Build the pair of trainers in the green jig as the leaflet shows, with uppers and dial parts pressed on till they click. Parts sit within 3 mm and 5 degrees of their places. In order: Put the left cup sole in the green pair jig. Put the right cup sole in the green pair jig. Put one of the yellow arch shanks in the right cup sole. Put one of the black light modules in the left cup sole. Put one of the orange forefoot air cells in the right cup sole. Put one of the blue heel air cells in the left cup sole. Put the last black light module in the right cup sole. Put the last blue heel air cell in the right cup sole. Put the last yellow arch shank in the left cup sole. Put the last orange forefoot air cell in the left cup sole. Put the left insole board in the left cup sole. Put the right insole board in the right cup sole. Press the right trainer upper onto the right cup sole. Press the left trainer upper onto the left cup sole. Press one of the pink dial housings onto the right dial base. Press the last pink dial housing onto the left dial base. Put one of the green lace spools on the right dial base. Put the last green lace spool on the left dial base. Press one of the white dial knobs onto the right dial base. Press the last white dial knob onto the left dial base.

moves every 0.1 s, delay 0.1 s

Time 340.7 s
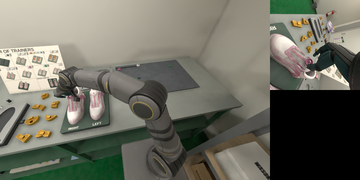C548 R413610332491591541402500479020t513517605i513562606m505537563e513558288 E488548

R502482495
R502483495
hold
hold
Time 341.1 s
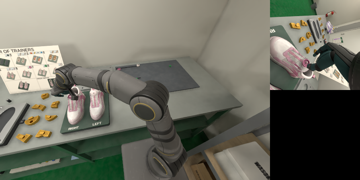C548 R413605331491591541402500479020t513517605i513562606m505537563e514557287 E488548

hold
B500501500
B500508500
B500521500
B500536500
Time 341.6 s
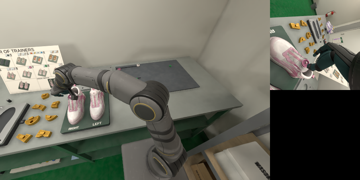C548 R413605331491591541402500479020t513517605i513562606m505537563e513557287 E488548

B500548500
B500556500
B500559500
B500557500
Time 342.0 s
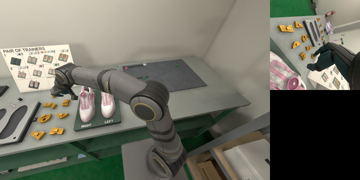C548 R413605331491591541402500479019t513517605i513562606m505537563e511557286 E488548

B500551501
B500540501
B500526500
B500511500
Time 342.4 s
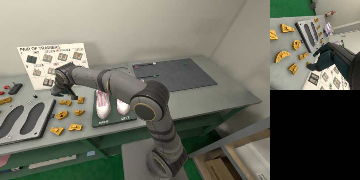C548 R414605331491591541402500479019t513517605i513562606m505537563e515557287 E488548

hold
hold
hold
hold
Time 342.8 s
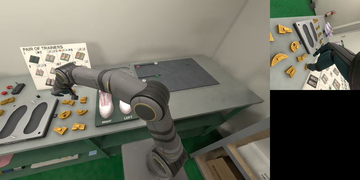C548 R414605331491591541402500479019t513517605i513562606m505537563e514557287 E488548

hold
hold
R503501510498506502500t500499500
R506503520495513504500t500498500i500501500
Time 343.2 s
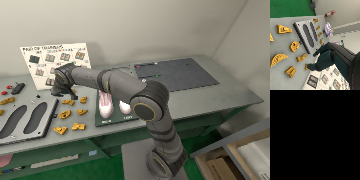C548 R413605331491591541402500479019t513517605i513562606m505537563e514557287 E488548

R510506535491522507500
R512508545489529509500t500498500i500502500
R514509551488533510500
R515510553487535510500
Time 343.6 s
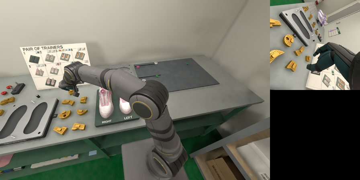C548 R417607343494594533401491508022t513515605i513563606m505537563e513558288 E488548

R517510554488535511500t500499500
R520510554489535512500t500498500i500501500
R523510554490535513500
R526510555491535514500t500499500
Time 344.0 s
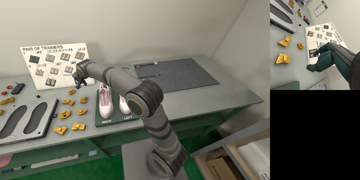C548 R423611362492598521416482551024t513514605i513564606m505537563e511561292 E488548

R529510556492535514500
R531510555493535515500
R533510554494535515500
R535510554495535515500
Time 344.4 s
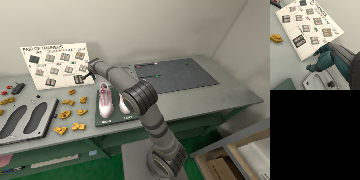C548 R432615381483597515450478583025t513514605i513565606m505537563e508564295 E488548

R539510553496535516500
R544511552497535516500
R548511550498535517500
R551511548500535516500
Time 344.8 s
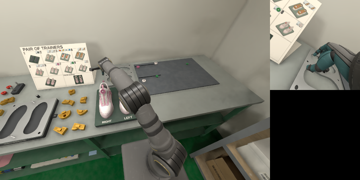C548 R446619401471594520494478597025t513514605i513565606m505537563e503569299 E488548

R553511547501535516500
R555511546501535516500
R557511543502535517500
R561512540504535516500
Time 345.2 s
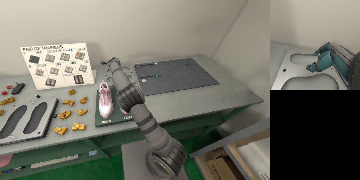C548 R465623418464587534540481590025t513514605i513565606m505537563e500576304 E488548

R565512534505535516500
R567512530506535515500
R569511528507535515500
R569512527508534514500
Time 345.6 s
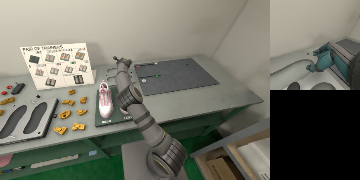C548 R488627431467577554577489563025t513513605i513565606m505537563e498585310 E488548

R563515525507532513500
R554519521506527511500
R535521514504518507500
R517520506
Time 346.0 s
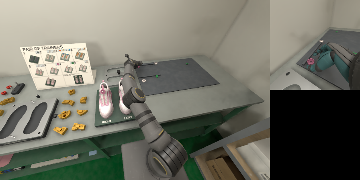C548 R510632440479568570595499530025t513514605i513565606m505537563e503597319 E488548

R505513501
R501506500
hold
hold
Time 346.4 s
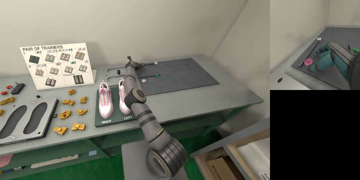C548 R512637441481567572597500526025t513513605i513565606m505537563e504602321 E488548

hold
hold
hold
R500499499
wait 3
R500503504
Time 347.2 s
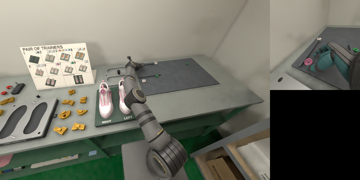C548 R512637441481567572597500526025t513513605i513565606m505537563e504601321 E488548

R499507508
R498511511500500501500
R498512510
R499508507
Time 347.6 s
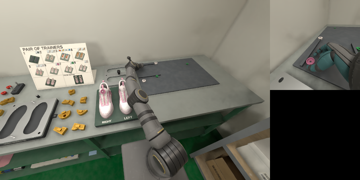C548 R511639444481567572597500526025t513513605i513565606m505537563e507605324 E488548

hold
R500501501
Rt499504500i499497500
Rt499506500i499495500
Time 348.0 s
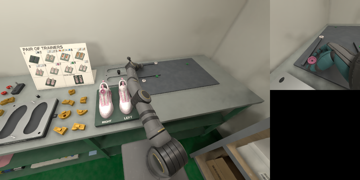C548 R511641445481567572597500526024t513514605i513565606m505537563e511609326 E488548

hold
Rt500505500i500494500
Rt500505500i500493500
Rt500505500i500493500
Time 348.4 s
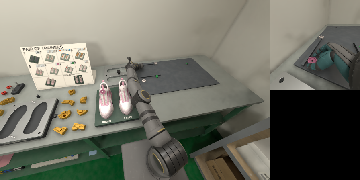C548 R511641445481567572597500526016t513520605i513560606m505537563e511609326 E488548

Rt499505499i500492499
Ri500494499m500500499
Rt500507498i501491497m500500497
hold
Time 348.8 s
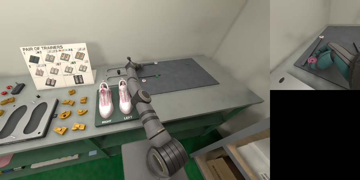C548 R511641445481567572597500526014t513521605i513558606m505537562e511609326 E488548

Rt500509498i500490497m500500497
Rm500500497
hold
hold
R501499499i501491498m500500497
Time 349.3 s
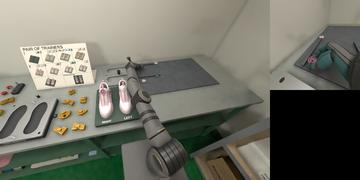C548 R511641445481567572597500526013t513521605i512557605m506537558e511609326 E488548

R500494498500499500500
R497481496499496500500
R491469494499491499500t500506499i501493499
R481467491497481497500i501494499
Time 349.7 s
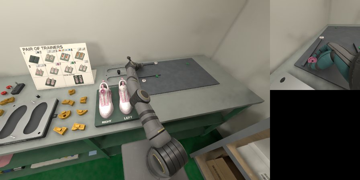C548 R510637444479567571596500529011t513523604i513555605m506537555e508603323 E488548

R470474489495472496500t500501500m500500501
R463481486494466495500i500499500m500500502
R462483484495464494500t500501501i500499501m500500507
R463484480496463494500t500503501
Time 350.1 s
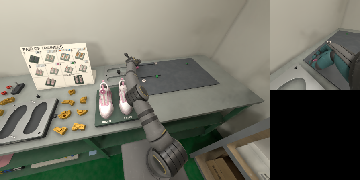C548 R501629440463572559584498554005t513527604i513551604m506537556e506592319 E488548

R469485480496468494500i500498501
R480490487498480497500t500505500i500496500
R492495494499491499500t500506500i501495500
Rt500506500i501495500
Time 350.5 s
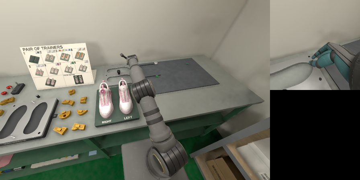C548 R488624433449577539556496582000t513530605i513548605m506537562e513580316 E488548

Rt500505500i501495500
Rt500502499i500498499
R502498501500502500500t500503499i500497499
R509491504501508501500t500500499i500500499
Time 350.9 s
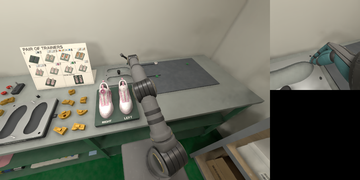C548 R488624433449577538556496583000t513534605i514544606m506537562e513580316 E488548

R517486508502515503500i500501500
R526490511502523504500t500494500i499511501
R530498513503528505500t500499500i500503500
R533504512504531505500t500495500i499509500
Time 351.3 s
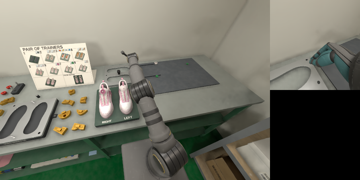C548 R494621436453575547568497573000t513532605i514544606m506537562e511582316 E488548

R534506510505531505500t500501500i500502499
R536506507505532505500t500495500i499507499
R533506505505529504500t500490500i499511500
R522504502504520502500t500485500i499516500
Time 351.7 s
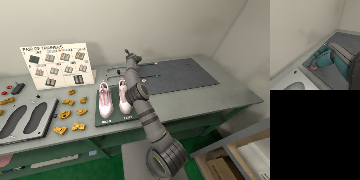C548 R506622440470570565591500542001t513529605i514549605m506537562e506591319 E488548

R510502501t500487500i500513500
R503500500i500508500
hold
hold
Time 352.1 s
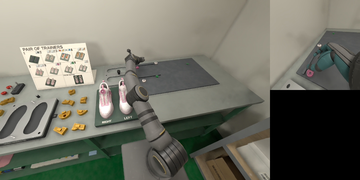C548 R512623441480567572597500526023t513515605i513564605m506537562e507596321 E488548

hold
R500513499500493500500
R499526499500486500500
R498535498500481500500
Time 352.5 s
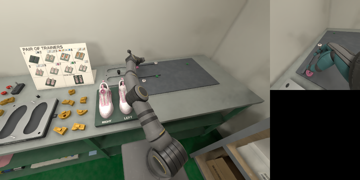C548 R512626441477567571595500530025t513514605i513565606m506537562e506596320 E488548

R499535498500481500500
R499524498500487500500
hold
hold
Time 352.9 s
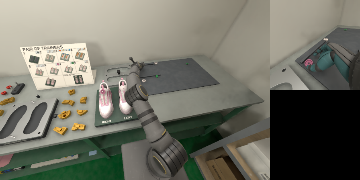C548 R511636440464567565587500549025t513514605i513565606m506537562e505591318 E488548

hold
R499503503
R497508507500499500500
R496512509
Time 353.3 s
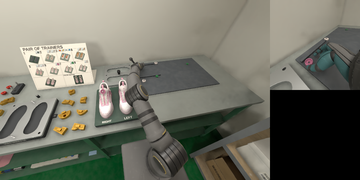C548 R510638441464567565587500549025t513514605i513565606m506537562e506593319 E488548

R495511509
R497508506
hold
R500501500500500501500
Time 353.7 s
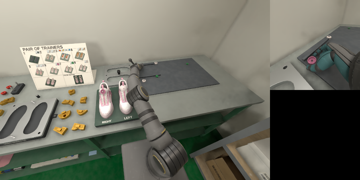C548 R509641443463567565587500550025t513514605i513565606m506537562e507597321 E488548

Rt500505500i499497500
R500501500t500507500i499495500
hold
Rt500506500i500494500
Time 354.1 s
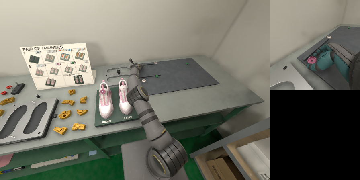C548 R509641443463567565587500550020t513518605i513564606m506537562e507597321 E488548

Rt500500499i500493500
Ri500493499
Ri500493499
Ri500493499
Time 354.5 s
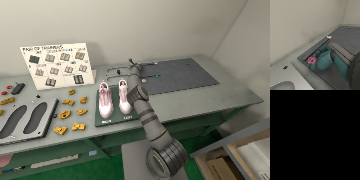C548 R509641443463567565587500550017t513518604i513558606m506537562e507597321 E488548

Ri500499500
Rt500506500i500496499m500500499
Rt500508499i500495498m500500497
Ri500494498
Rt501508499m500500497
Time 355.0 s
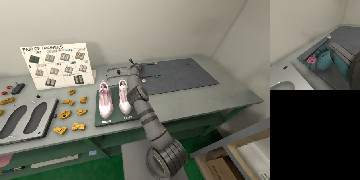C548 R509641443463567565587500550016t513518604i513556605m506537561e507597321 E488548

Ri501494499m500500497
hold
Rm500500497
hold
R501498500
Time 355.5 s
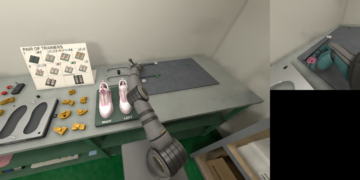C548 R509641443463567565587500550015t513519605i514556605m506537556e507597321 E488548

R500493500500499500500
R495480497499495499500t500506499i500495499m500500499
R489467492499490498500t500504499i500496499m499500500
R478465485497480496500m500500501
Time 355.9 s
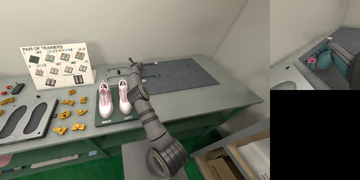C548 R508637443461567563585500553015t513519605i513556605m506537555e508595321 E488548

R468471478496471494500m500500502
R460476473496464493500
R457477470496462492500
R459476468497461492500t500505499i500495499
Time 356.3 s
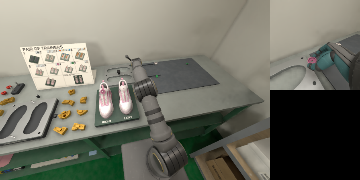C548 R496627434448573544562497579015t513519604i513556605m506537556e514580317 E488548

R463476465497461492500
R468476461498461492500t500506499i501494499m500500499
R471477456499461491500t500507499i501493499
R475477453500461491500m500500498
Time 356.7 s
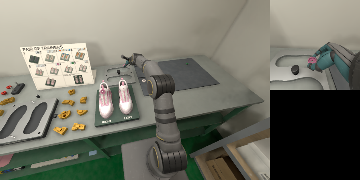C548 R482620420442580515519495598015t513519604i513556605m506537556e528572314 E488548

R478478451500461492500
R483479451500461492500i501492498
R487479450501461492500
R492480449502461492500
